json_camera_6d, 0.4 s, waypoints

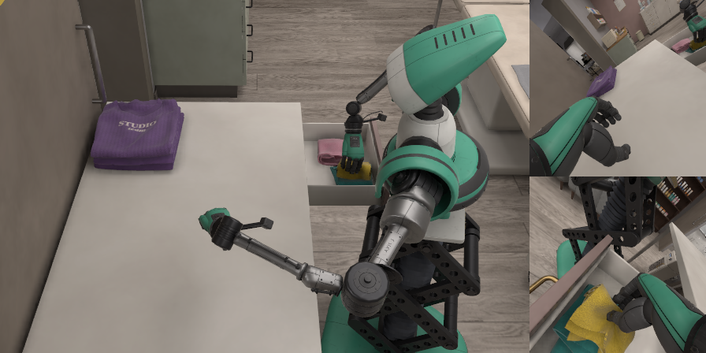R 325 -28 2136, -2 70 72, 2 72 -70, 8, tips 18 31 125, 22 54 127, 3 53 128, -12 47 122, -28 49 109. L -112 158 1564, -7 59 80, 27 79 -56, 46, tips 15 -16 124, 21 -77 125, 4 -77 125, -13 -78 122, -27 -80 109. Base. Camera 2139, 1 -74 -67
{"right": {"position": [0.325, -0.028, 2.136], "rotation": [1.000, 0.000, 0.022, 0.015, 0.717, -0.697], "gripper": 0.008, "thumb": [0.018, 0.031, 0.125], "index": [0.022, 0.054, 0.127], "middle": [0.003, 0.053, 0.128], "ring": [-0.012, 0.047, 0.122], "little": [-0.028, 0.049, 0.109]}, "left": {"position": [-0.112, 0.158, 1.564], "rotation": [0.961, -0.177, 0.211, 0.267, 0.787, -0.556], "gripper": 0.046, "thumb": [0.015, -0.016, 0.124], "index": [0.021, -0.077, 0.125], "middle": [0.004, -0.077, 0.125], "ring": [-0.013, -0.078, 0.122], "little": [-0.027, -0.080, 0.109]}, "base": [0.000, 0.000, 0.000]}

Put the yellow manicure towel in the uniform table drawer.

{"right": {"position": [0.326, -0.022, 2.130], "rotation": [1.000, 0.001, 0.023, 0.015, 0.711, -0.703], "gripper": 0.001, "thumb": [0.021, 0.078, 0.101], "index": [0.018, 0.026, 0.113], "middle": [0.005, 0.035, 0.119], "ring": [-0.012, 0.047, 0.121], "little": [-0.028, 0.049, 0.109]}, "left": {"position": [-0.112, 0.158, 1.564], "rotation": [0.961, -0.177, 0.210, 0.267, 0.787, -0.556], "gripper": 0.046, "thumb": [0.015, -0.016, 0.124], "index": [0.021, -0.078, 0.125], "middle": [0.004, -0.078, 0.125], "ring": [-0.013, -0.078, 0.122], "little": [-0.028, -0.080, 0.109]}, "base": [0.000, 0.000, 0.000]}
